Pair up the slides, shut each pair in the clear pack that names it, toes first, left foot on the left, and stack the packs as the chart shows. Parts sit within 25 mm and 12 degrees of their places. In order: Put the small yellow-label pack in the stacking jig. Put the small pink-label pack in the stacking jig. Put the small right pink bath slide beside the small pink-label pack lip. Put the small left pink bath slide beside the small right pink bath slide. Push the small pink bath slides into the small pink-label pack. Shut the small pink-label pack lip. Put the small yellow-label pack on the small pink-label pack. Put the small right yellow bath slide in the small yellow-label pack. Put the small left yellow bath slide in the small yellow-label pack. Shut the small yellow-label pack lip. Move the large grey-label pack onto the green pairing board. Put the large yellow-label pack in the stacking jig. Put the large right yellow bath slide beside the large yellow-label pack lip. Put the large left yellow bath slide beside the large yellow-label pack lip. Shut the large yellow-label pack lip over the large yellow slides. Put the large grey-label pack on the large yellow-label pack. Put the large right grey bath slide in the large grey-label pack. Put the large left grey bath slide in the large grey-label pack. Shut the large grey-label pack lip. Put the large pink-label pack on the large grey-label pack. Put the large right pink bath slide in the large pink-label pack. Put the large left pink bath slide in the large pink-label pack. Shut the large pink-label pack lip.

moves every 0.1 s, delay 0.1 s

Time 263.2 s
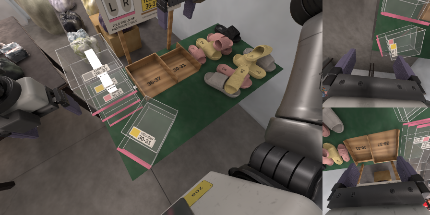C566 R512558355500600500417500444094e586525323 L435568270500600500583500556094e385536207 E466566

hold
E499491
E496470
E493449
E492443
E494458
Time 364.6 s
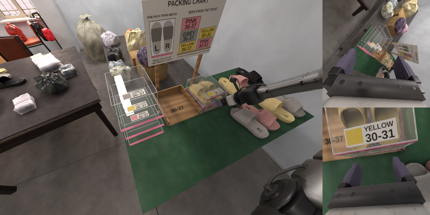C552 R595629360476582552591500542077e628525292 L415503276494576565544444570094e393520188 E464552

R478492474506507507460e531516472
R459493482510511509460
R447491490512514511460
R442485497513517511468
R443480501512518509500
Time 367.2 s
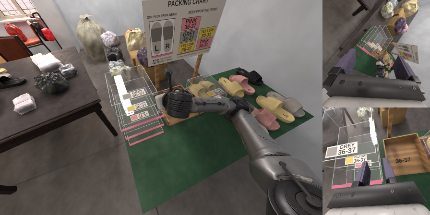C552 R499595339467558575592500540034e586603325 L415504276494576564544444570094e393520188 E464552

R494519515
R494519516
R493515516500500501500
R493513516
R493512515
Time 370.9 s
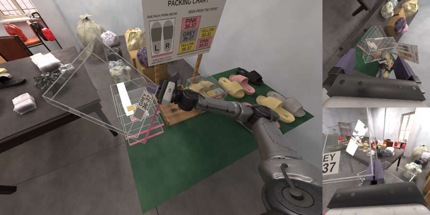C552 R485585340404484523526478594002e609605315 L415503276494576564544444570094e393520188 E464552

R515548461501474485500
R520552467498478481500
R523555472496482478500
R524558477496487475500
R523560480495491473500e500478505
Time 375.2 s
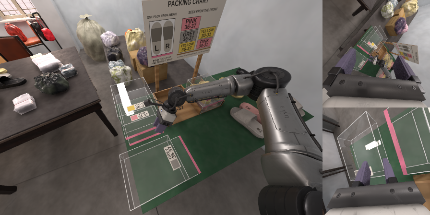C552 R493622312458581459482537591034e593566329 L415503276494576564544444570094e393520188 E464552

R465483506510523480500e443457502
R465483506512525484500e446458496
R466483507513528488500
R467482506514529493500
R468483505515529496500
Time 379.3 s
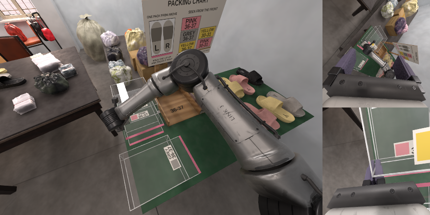C552 R445634327481588543592500540002e522550320 L415503276494576564544444570094e393520188 E464552

R500488499
R500475499
R500465499
R502463497e506475495
R507469488
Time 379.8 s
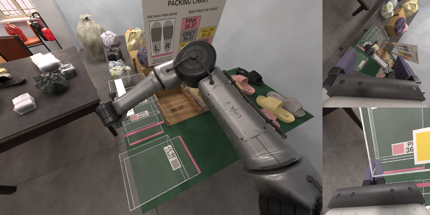C552 R445622326481588543592501540002e525545320 L415503276494576564544444570094e393520188 E464552

R514479479
R520490470
R521496467
R516500474
R510501484e500493497
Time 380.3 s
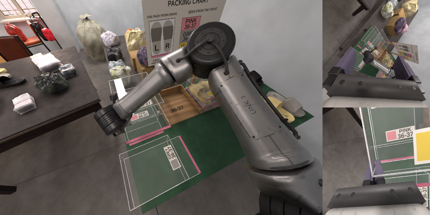C552 R454615313481588543592501540002e529535318 L415503276494576564544444570094e393520188 E464552

R505500493
hold
hold
R500500500501500499500
hold
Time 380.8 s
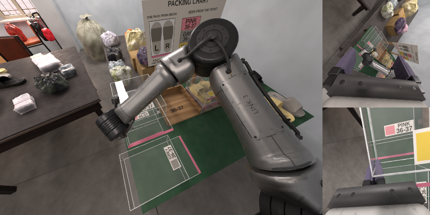C552 R456615310481588543592500540002e530533318 L415503276494576564544444570094e393520188 E464552

B500499500
B498491500
B494476500
B491462500
B490454500
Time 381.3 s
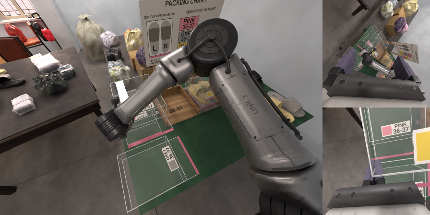C552 R455615309482588543592500540002e530533318 L415503276494576564545444570094e394520189 E464552

B490454500
B492462500
B495477500
hold
hold
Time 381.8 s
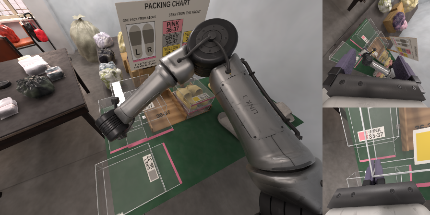C552 R456615310482588543592500540002e529533317 L415504276494576564544444570094e393520188 E464552

hold
hold
hold
hold
hold
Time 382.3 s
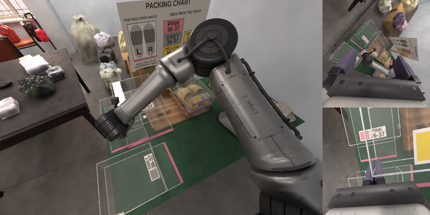C552 R456615310482588543592500540002e529533318 L415503276494576564544444570094e393520188 E464552

R506500502
R516501504500499500500
R529503508498497500500
R540505511497496499500
R547510512497497499500
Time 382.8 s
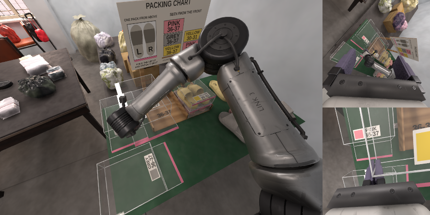C552 R465616312480589540590501543002e536533321 L415503276494576564545444570094e393520188 E464552

R548515513498497500500e553518518
R547520513498498501500e557532519
R545524513499500501500e555539516
R537529511503503500500e539542512
R525533507505505499500e517537508
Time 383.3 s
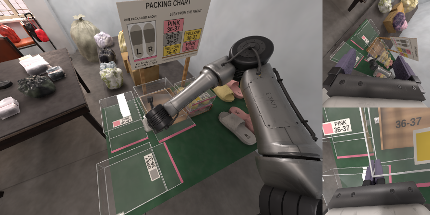C552 R492628319478590538589503545002e569551331 L415503276495576565544444570094e393520188 E464552

R511528502505505499500e500524505
R502518500504503499500e492511503
R499508500
R500502500501501500500
hold
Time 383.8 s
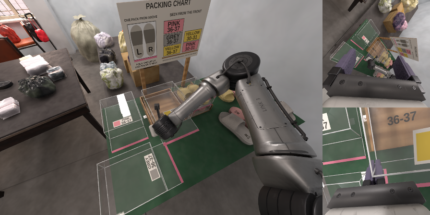C552 R495637320481588543592500540002e568558332 L415504276494576564545444570094e393520188 E464552

hold
hold
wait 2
R499500500
hold
hold
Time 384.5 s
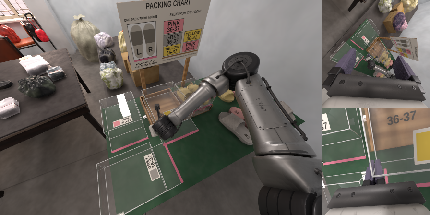C552 R494637320481588543592500540002e568558332 L415504276494576564544444570094e393520188 E464552

hold
R499511505
R499522508e499519502
R499525506e501527502
R499523503
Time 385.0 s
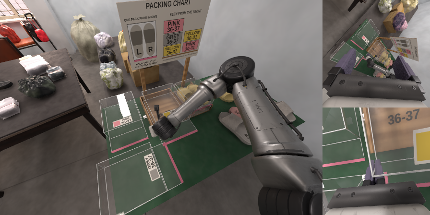C552 R494643322481588543592500540002e567562333 L415503276494576564544444570094e393520188 E464552

R500522502
R500521502
R500518501
R500513500500500500522
R500507500
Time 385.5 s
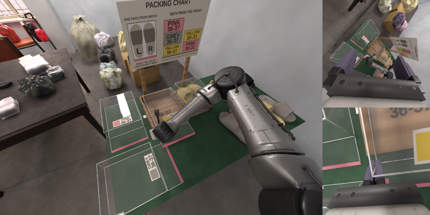C552 R494655323481588543592500540002e566572333 L415503276494576564545444570094e394520188 E464552

hold
hold
hold
hold
hold
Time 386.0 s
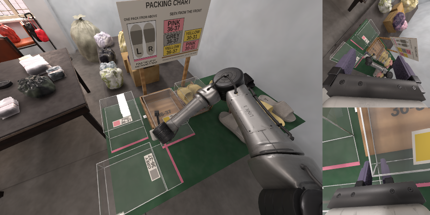C552 R494655323481588543592500540024e566573333 L415503276494576564544444570094e394520188 E464552

hold
R503487494
R506474487e506483500
R508470487e505479499
R510471491500501499527
R516473502500505500500
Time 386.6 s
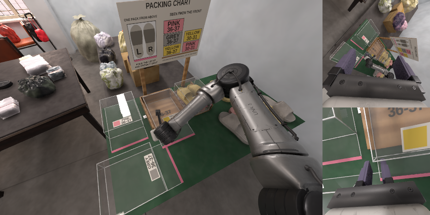C552 R496647319481588543592500540024e568568333 L415503276494576565544444570094e393520188 E464552

R524474514500508500540
R532475526501511500540e540485493
R537476533501513500540e548487490
R539477537501515500540e548490487
R540478537501515500540
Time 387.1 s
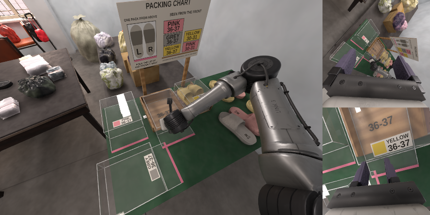C552 R510632328488588546597500524044e587560330 L415503276494576565544444570094e393520188 E464552

R541479537501515500540
R542480537501516500532
R543481536502516499500e534501483
R543483536502516499500e531502483
R544485536502516500500e528505483
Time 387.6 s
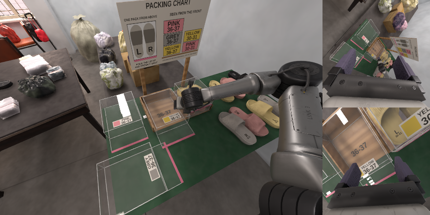C552 R535620350504587550600500492093e614560319 L415504276494576565545444570094e393520188 E464552

R545487535501516500500e525507484
R546489535501516499500e521506486
R546491535502517499500
R547494534502517499500
R547497534502517499500
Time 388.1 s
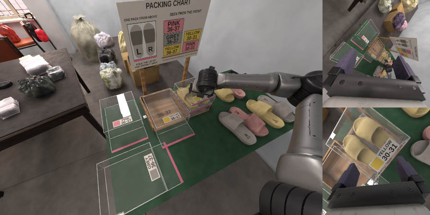C552 R558614367518586548594500465094e624563312 L415503276494576565544444570094e393520188 E464552

R548500534501518499500
R548503534501518499500
R548505533502518499500
R548508532502518498500
R547511531502518498500
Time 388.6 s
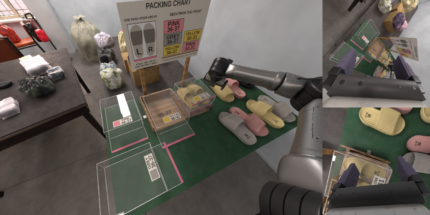C552 R587615388536585540574500433094e626566311 L415503276494576564544444570094e393520188 E464552

R547513530502518499500
R546515530501518499500
R545517529501518498500
R542520527501517498500e473502518
R537523523501514498500e471506518
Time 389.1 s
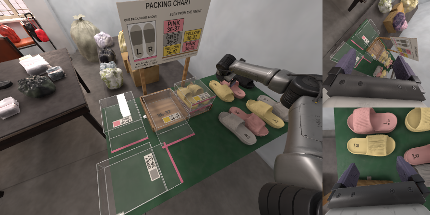C552 R613623403549583526547499412094e617567318 L415503276494576564544444570094e393520188 E464552

R526528516501509499500e475512515
R516532509501504499500
R508526505
R503517503
R501508502
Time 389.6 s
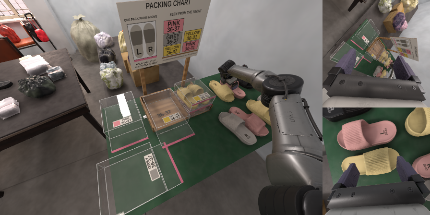C552 R625637410553582520536500407094e607574323 L415503276494576564544444570094e393520188 E464552

hold
hold
hold
hold
R500504500
R502509501
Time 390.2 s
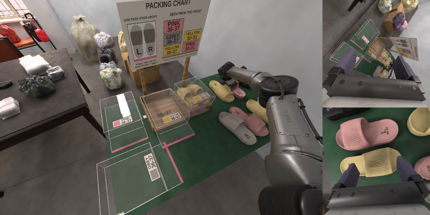C552 R625639410553582521536500407094e607574323 L415503276494576564545444570094e393520188 E464552

R503516501
R504521501
R505523501501500500500
R505521502
R505518502
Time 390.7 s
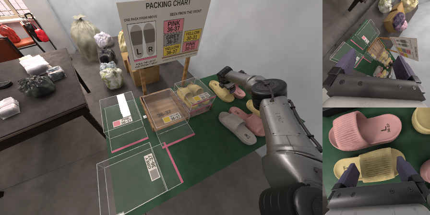C552 R627649411553582521536500407094e602581325 L415503276494576564544444570094e393520188 E464552

R504515502
R503509501
hold
hold
R500500500500500500460
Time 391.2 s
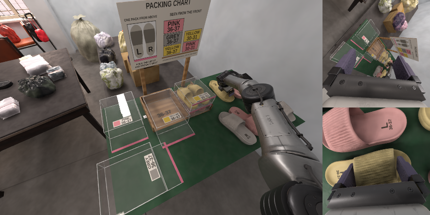C552 R629654411553582521537500407094e599585326 L415503276494576564544444570094e393520188 E464552

R500500500500500500460
R500500500500500500460
hold
R500500500
R500500500500500500460
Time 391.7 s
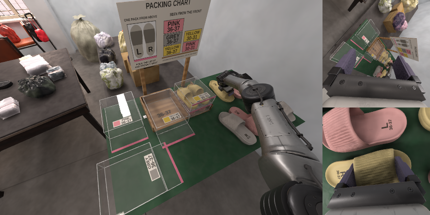C552 R629654411553582521537500407085e599585326 L415503276494576564544444570094e393520188 E464552

R500500500500500500490
R500500500500500500490
R500500500500500500490
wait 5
R500487500
R501472500
R501459500499500500500
R499452499498498501500
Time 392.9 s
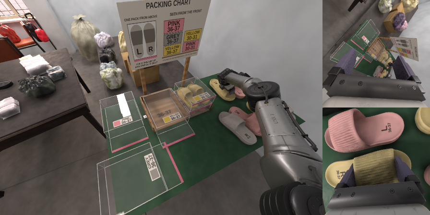C552 R629648411553582521537500407085e602581325 L415503276494576564545444570094e393520188 E464552

R492448496497494502500
R486447493494490503500
R481447491492486504500e520474487
R477448490490483504500
R475451487489481505500
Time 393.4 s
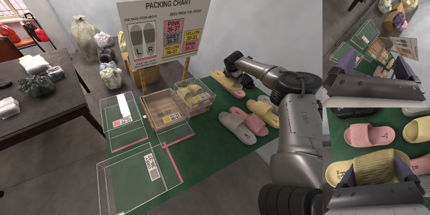C552 R622617408545587522553493415085e616564318 L415503276494576564544444570094e393520188 E464552

R473456485489480506500
R469465482489477506500
R466473479489474507500
R463481475489471508500
R462487473489470509500
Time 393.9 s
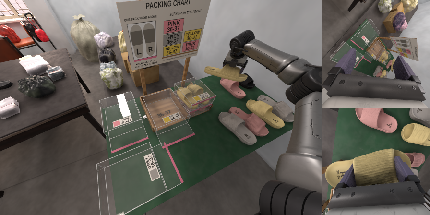C552 R606597398526595519585487448085e623561312 L415503276494576564545444570094e393520188 E464552

R462490471490469509500
R462490469492469509500
R462491468493469510500
R463492467494469510500
R464493466496468510500
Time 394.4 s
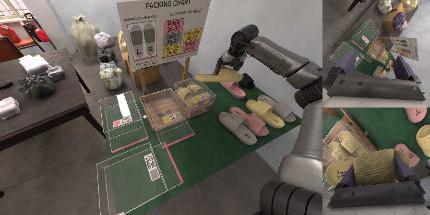C552 R587592383504599513600496499085e628562309 L415503276494576564544444570094e393520188 E464552

R465494465498468510500
R466495464499468510500
R467496463500468511500
R468498462501468511500
R470500461502468511500
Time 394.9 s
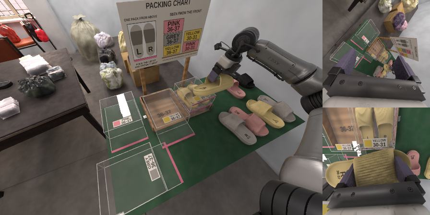C552 R567589362478597505578515560085e634566303 L415503276494576564544444570094e393520188 E464552

R471502460503468511500
R472505459504469511500
R474510458505469511500
R476515457505469511500
R478522458505471510500
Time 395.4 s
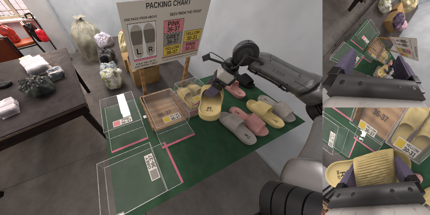C552 R552592340459591495528518594085e638570299 L415503276494576564544444570094e393520188 E464552

R480529461505474510500e507511492 Le500500501
R485539467505478509500e506513491
R488546472505481507500
R491552474504484506500
R492553476503485506500
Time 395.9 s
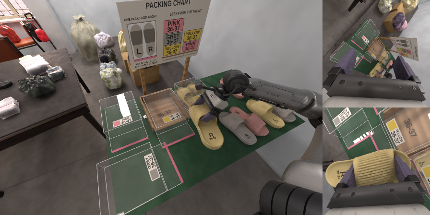C552 R544612321451586485483508598085e641575294 L415503276494576564544444570094e393520188 E464552

R493552477503486505500
R494548479503488505500
R495535484502491504500
R497522490501494502500
R499510496
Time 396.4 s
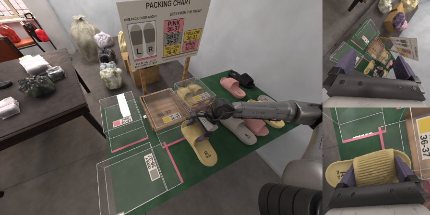C552 R540635310447582478462500592085e639575297 L415503276494576564544444570094e393520188 E464552

hold
R501500500500500500500
hold
R500501501
R499506503
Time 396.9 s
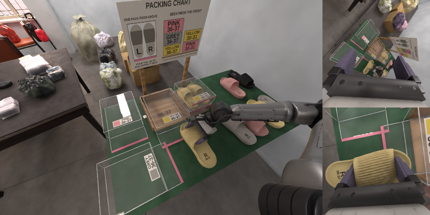C552 R540637310447582478460500592085e639575297 L415503276494576564545444570094e393520188 E464552

R498512505
R497521508
R495527512
R494524515
R494517516
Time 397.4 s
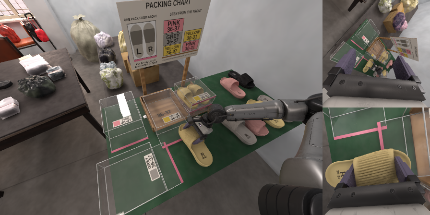C552 R538647314447582477460500592085e632574305 L415503276494576564544444570094e393520188 E464552

R494512516e486502512
R494509515500500500510e488503510
R496505509
hold
hold
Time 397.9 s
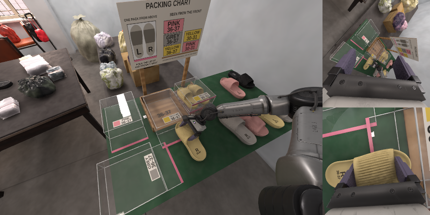C552 R535653321447582477460500592091e628575309 L415503276494576564545444570094e393520188 E464552

hold
R500500500
hold
hold
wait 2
R501496500
